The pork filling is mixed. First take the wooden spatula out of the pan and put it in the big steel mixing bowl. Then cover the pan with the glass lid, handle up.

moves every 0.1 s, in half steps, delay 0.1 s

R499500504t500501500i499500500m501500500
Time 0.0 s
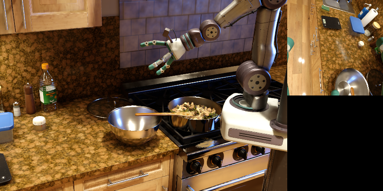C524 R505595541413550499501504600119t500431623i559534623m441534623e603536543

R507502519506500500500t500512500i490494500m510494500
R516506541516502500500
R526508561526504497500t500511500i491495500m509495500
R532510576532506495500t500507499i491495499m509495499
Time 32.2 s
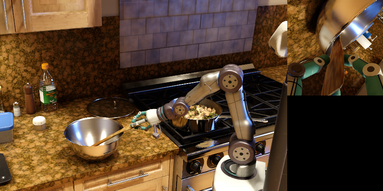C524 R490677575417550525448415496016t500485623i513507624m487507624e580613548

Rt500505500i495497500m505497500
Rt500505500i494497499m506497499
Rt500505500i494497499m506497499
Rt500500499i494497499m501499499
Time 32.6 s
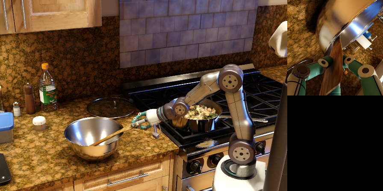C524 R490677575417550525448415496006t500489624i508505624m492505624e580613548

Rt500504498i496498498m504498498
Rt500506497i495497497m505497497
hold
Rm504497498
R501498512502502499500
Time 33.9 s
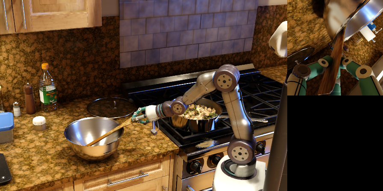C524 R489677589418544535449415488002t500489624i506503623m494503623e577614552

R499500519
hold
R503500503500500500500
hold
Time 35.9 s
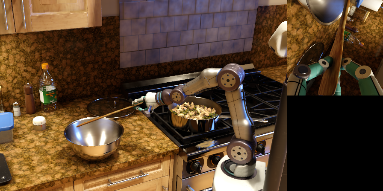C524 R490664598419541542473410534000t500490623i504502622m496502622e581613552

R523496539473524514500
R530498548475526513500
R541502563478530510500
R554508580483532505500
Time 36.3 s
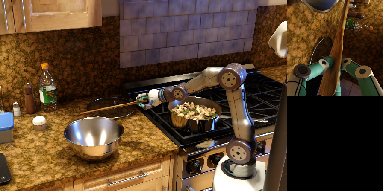C524 R495663606422541547489417555000t500490623i504502622m496502622e583613552

R563514592485532500500
R567516598489532499500
R569518597489532499500
R569518597489530499500
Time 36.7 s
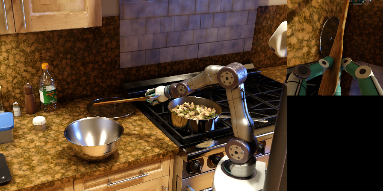C524 R506665623433546559504424565000t500490623i504502622m496502622e583613556

R569524597488530495500
R566530596488528493500
R562534588488524493500
R557538577488522493500
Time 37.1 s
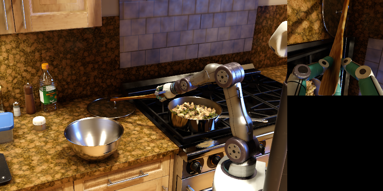C524 R520670642447553567516429569000t500490623i504502622m496502622e582616564

R547536564490516493500
R536530548490512494500
R526520532495508495500
R514510515
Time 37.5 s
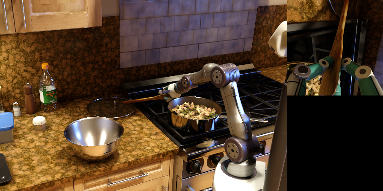C524 R529678655458561568522434572000t500490623i504502622m496502622e580619572

hold
hold
hold
hold
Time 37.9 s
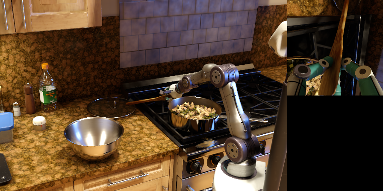C524 R531679657460562568522435572000t500490623i504502622m496502622e580620574

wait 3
R487504504501498502500
R474508509503496503500
R465512516507496504500
R463514517507496504500
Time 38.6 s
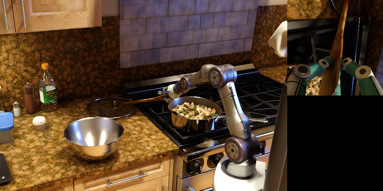C524 R528680658458560568522434572000t500490623i504502622m496502622e579621575

R460516520507496504500
R459516524507496504500
R460518526508496506500
R460520526508496506500
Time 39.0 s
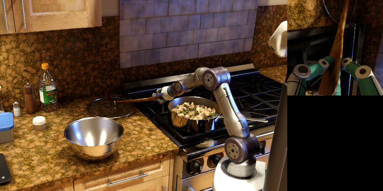C524 R519684663454556569521431569000t500490623i504502622m496502622e574626580

R461522523508496506500
R463526523508496506500
R465528522510496507500
R464530520510496507500
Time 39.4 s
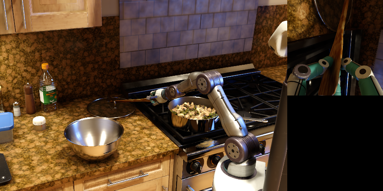C524 R511689669451550571522428566000t500490623i504502622m496502622e569632586

R464528520510496507500
R464526520510498507500
R467524522508498508500
R469522521508498506500
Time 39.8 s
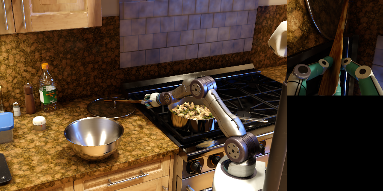C524 R503695673447542573525425561000t500490623i504502622m496502622e564640591

R470516519505498505500
R473514516505498503500
R477512513505498503500
R480510510505498503500
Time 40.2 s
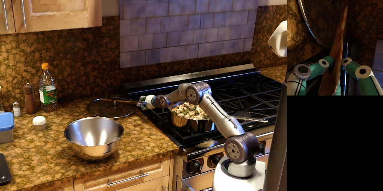C524 R497698677445538574526423559000t500490623i504502622m496502622e560649595

R489504505
hold
hold
hold
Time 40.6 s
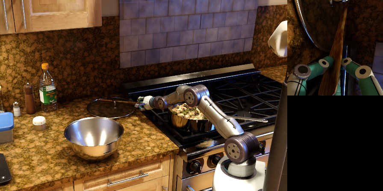C524 R495700679444537574526423558000t500490623i504502622m496502622e558652596

hold
hold
R502496499
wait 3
R502490501501498496500
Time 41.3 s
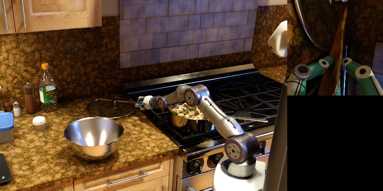C524 R495699679444537574526423558000t500490623i504502622m496502622e558652596

R501480504504496491500
R500474508504496486500
R501472510506494486500
R499472511508492483500
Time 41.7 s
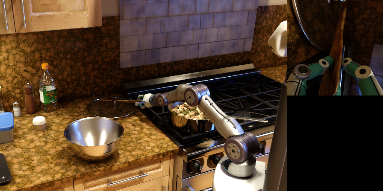C524 R495696680444539574520420557000t500490623i504502622m496502622e559651596

R499470511512492482500
R499470511514490482500
R498470509514490482500
R496472509514490482500
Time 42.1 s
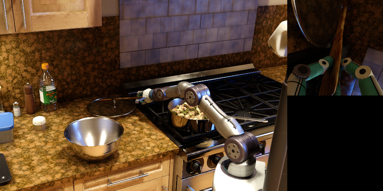C524 R495691682445541573506415552000t500490623i504502622m496502622e559652596

R496472509514490484500
R496474507516490483500
R495476505514490484500
R497480503513490486500
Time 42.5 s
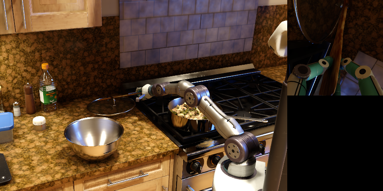C524 R494686684446540574491410543000t500490623i504502622m496502622e559653597

R497482503513492488500
R497484503512494490500
R498486501508494492500
R502486491502496493500
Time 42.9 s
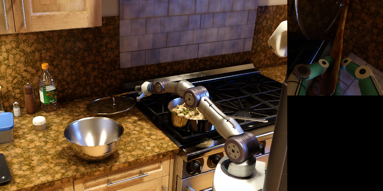C524 R493682685445539574480408533000t500490623i504502622m496502622e558655597

R506486484499498496500
R512486476495498497500
R516486468
R519486464496498499500
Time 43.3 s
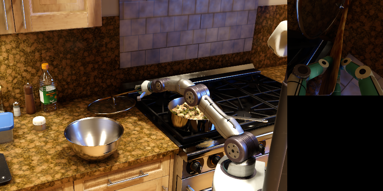C524 R493681683445541573475409533000t500490623i504502622m496502622e559651595

R520488461495498497500
R522490459
R523490456498498499500
R526490451498498499500
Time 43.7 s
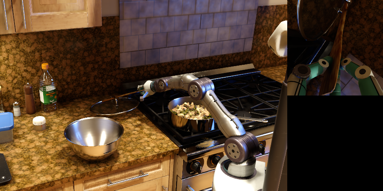C524 R497679675445544571474410535000t500490623i504502622m496502622e562641590

R527492449498498499500
R527494447498498499500
R525496447498498499500
R525496447498498499500
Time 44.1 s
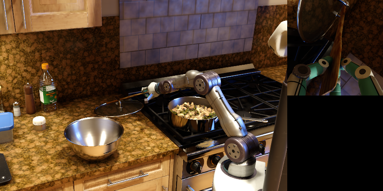C524 R502678666445545570472411535000t500490624i504502622m496502622e567631583

R523496450498498499500
R522496454
R522496459498498501500
R518496462
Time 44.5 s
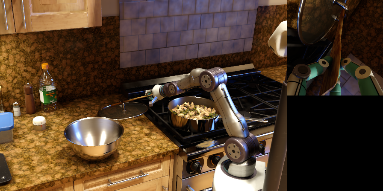C524 R507677656444546569471411536000t500490624i503502622m496502622e571625577

R517496466
R516498468499498498500
R515498471
R512498476498498501500
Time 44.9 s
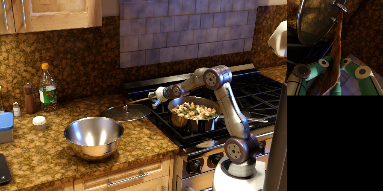C524 R510677649443546569471411535000t500490624i503502622m496502622e574621572

R509498479
R506498486
hold
R501498498
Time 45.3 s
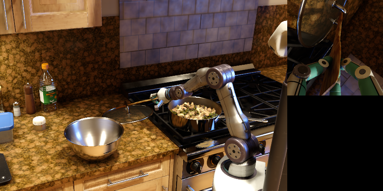C524 R512677645443546568471411535000t500490624i503502622m496502622e576620570

hold
hold
hold
R496500501
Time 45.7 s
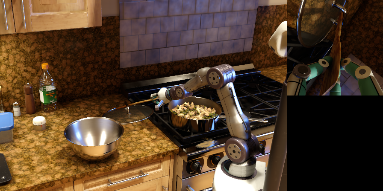C524 R512677645443546568471411536000t500490624i503502622m496502622e576619570

R496502501
hold
hold
hold
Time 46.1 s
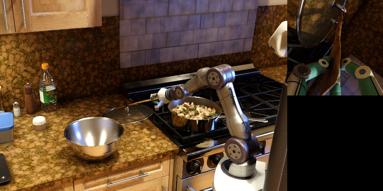C524 R512677645443546568471411536000t500490624i503502622m496502622e576620570

R492500488500496500500
R485500477500494500500
R481498468500492500500
R480498464498490501500
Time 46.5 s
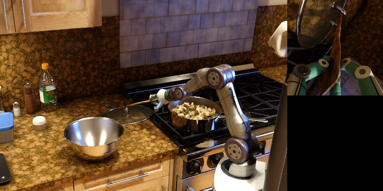C524 R510678642441546567470411534000t500490624i503502622m496502622e576619569

R476498459498490501500
R474498458498488501500
R471498456500488500500
R470498459500488500500
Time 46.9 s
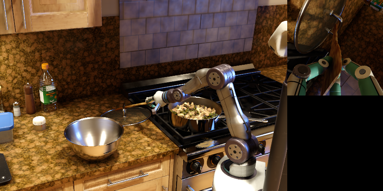C524 R505677634437546562467411532000t500490624i503502621m496502622e575618566

R470498459498488501500
R470500459499488502500
R475512463504490505500
R484524467507490509500
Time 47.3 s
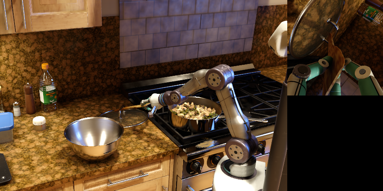C524 R499678626432545557465411529000t500490624i503502621m496502622e574618564

R495534474508494512500
R503536482508496514500
R507536488508498514500
R507534490508498512500
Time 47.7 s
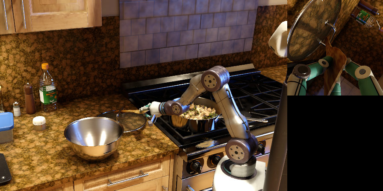C524 R498685622427536558472407522000t500490624i503502621m496502622e570620566

R506532492507498510500
R504526493507498509500
R504522493506498507500
R505518495504498507500
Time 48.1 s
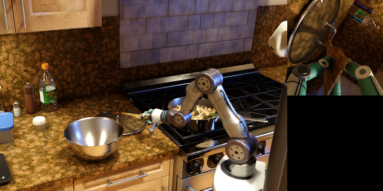C524 R499691620424527559479404517000t500490624i503502621m496502622e565624569

R503512497
hold
hold
R501498502502500499500
hold
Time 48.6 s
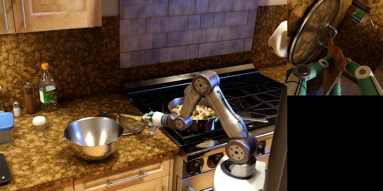C524 R500693619424525560481403516000t500490624i503502622m496502622e562627571

R501500502500500500500
R503500497
R513496488501500502500
R526488476
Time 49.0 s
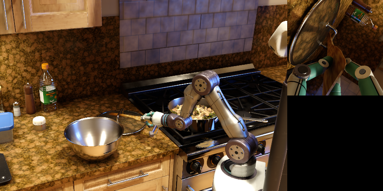C524 R500693619423524560481403515000t500490624i503502622m496502622e562627571

R534476467497498497500
R537462463493498491500
R541448460490498486500
R544442457487498485500
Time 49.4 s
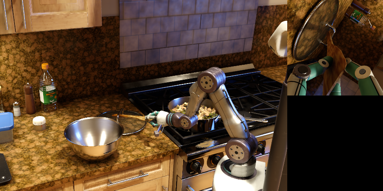C524 R506688613423527558479404517000t500490624i503502622m496502622e569621566

R550438450487496485500
R552434448490496488500
R541420455497496497500
R521410463501496510500
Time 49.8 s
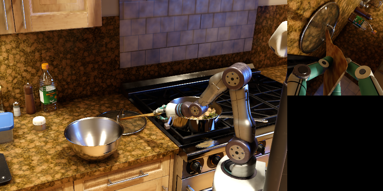C524 R516676603426539554469408523000t500490623i503502622m496502622e589611549

R483428468498494523500
R446458471493492533500
R422484474489490534500
R414496474485488535500
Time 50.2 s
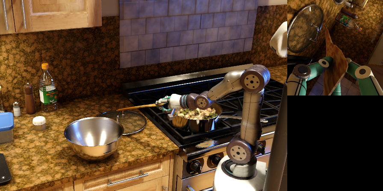C524 R514661595419529551481405524000t500490623i503502622m496502622e599611542

R413502472483488534500
R417506471478490533500
R424506474475490530500
R431508476470492527500
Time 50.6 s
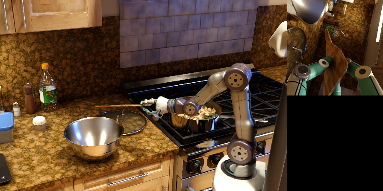C524 R496661590410515541501407536000t500490623i503502622m496502622e585612549

R438510478467492522500
R443512481466494518500
R450512483465496516500
R454514484462496513500
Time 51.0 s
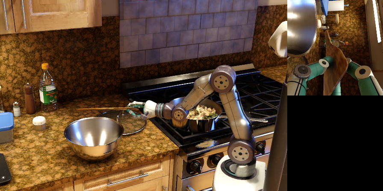C524 R483663585406509534513418556000t500490623i503502622m496502622e573616552

R454514484461496511500
R454512484461496511500
R454512484461498511500
R456512485461498511500
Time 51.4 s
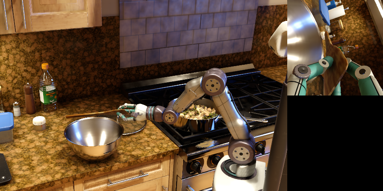C524 R473666581405510529517438576000t500490623i503502622m496502622e565619553

R456512485461498511500
R456514485461498509500
R459516489461500503500
R466520491463502496500
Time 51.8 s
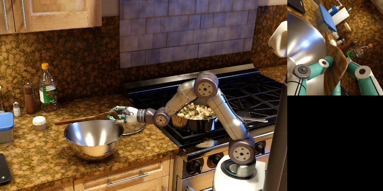C524 R463669578404511525520463591000t500490623i503502622m496502622e558623553

R476524496467502486500
R484528500469504478500
R487528504470506473500
R488528503472506473500
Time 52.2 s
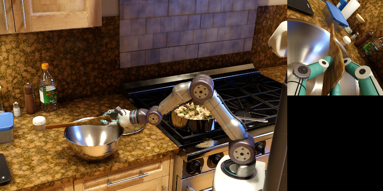C524 R457674577406525523519484597000t500490624i503502621m496502622e555625553

R488532503475506470500
R487536506478506467500
R487540506482504466500
R489542505486502464500
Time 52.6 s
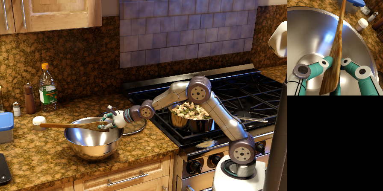C524 R454681577415548521522498597000t500490623i503502622m496502622e552628554

R491542505490502465500
R491542505491500467500
R491542505493500469500
R493542504494500471500
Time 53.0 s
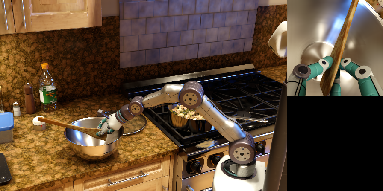C524 R451691578429569517524500597000t500490623i503502622m496502622e545635556

R495540504493500475500
R495538504494500479500
R497532503495500481500
R497528503495500483500
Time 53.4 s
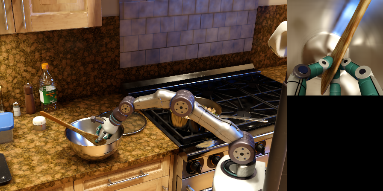C524 R450700578443581514524500597000t500490623i503502622m496502622e538645558

R497524503496500487500
R499520502497500490500
R501510502498500494500
hold
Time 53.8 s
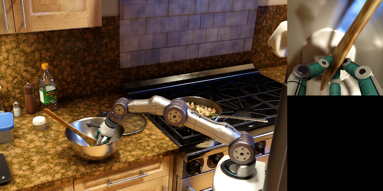C524 R449705578452587512524500597000t500490623i503502622m496502622e533655559

hold
hold
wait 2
R505498503
R507498504
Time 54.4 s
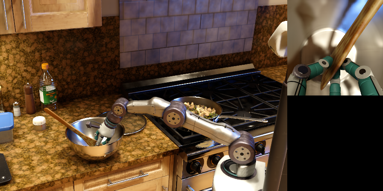C524 R449705578453587512524500597000t500490623i503502621m496502622e532657559

R507498504
hold
hold
Rt500524484i476486478m525486477
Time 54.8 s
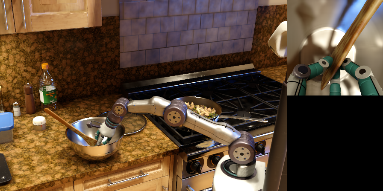C524 R450705579453587512524500597000t500490623i503502622m496502622e533655559

R504498501t500512494i487493491m513492491
R504496501t500499500i500500501m500500501
Rt500498500i502501500m498501500
R502496501t500496500i504502500m497502500
R504496501t500490499i511506499m490506499
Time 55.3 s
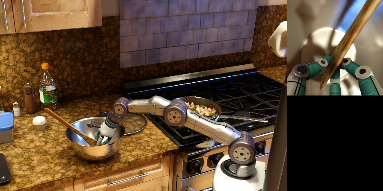C524 R450705579453587512524500597003t500488624i505503623m494503623e533655559

R504494501t500482498i518510500m482510500
Rt500485499i517510501
Rt500492500m488507501
R502496501
